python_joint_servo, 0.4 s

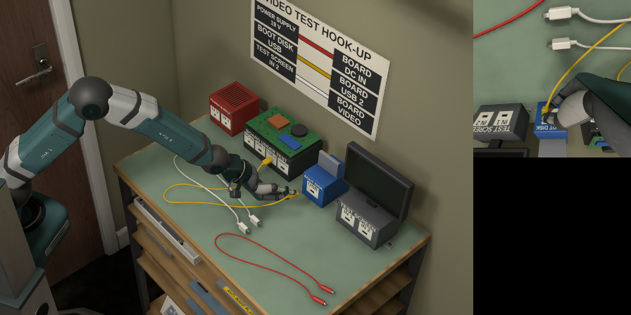R joints 61 38 99 -7 -155, 380 -625 75, 25 -96 -9, 29 16 -94, 0, tips 15 38 124, 16 57 125, 7 45 63. Torso joints 571. Base. Camera -802 -910 1382, 67 25 -70, 34 -94 0
arm.servo_j([1.057, 0.658, 1.733, -0.129, -2.707])
arm.gripper.move(0.000)
arm.move_thumb(0.015, 0.038, 0.124)
arm.move_index(0.016, 0.057, 0.125)
arm.move_middle(0.007, 0.045, 0.063)
torso.move(0.571)
base.move(0.000, 0.000, 0.000)

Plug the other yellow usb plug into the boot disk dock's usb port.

arm.servo_j([1.047, 0.768, 1.627, -0.110, -2.920])
arm.move_thumb(0.016, 0.051, 0.120)
arm.move_index(0.018, 0.044, 0.120)
